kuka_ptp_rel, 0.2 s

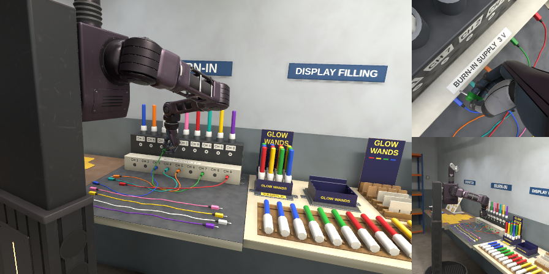R joints 75 20 -100 95 70 -71 152, 460 49 137, -11 65 -76, 30 -70 -65, 7, tips 13 29 104, 20 48 105, 6 49 105, -9 36 47, -18 35 43. Torso joints 730. Base. Camera -379 -569 421, 88 43 -20, 45 -89 5

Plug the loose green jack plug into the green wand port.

PTP_REL {A1 1.30, A2 -0.98, A3 -1.43, A4 -3.46, A5 1.33, A6 1.44, A7 5.43}
GRIP(0.0)
SET_torso({t1 -0.9})
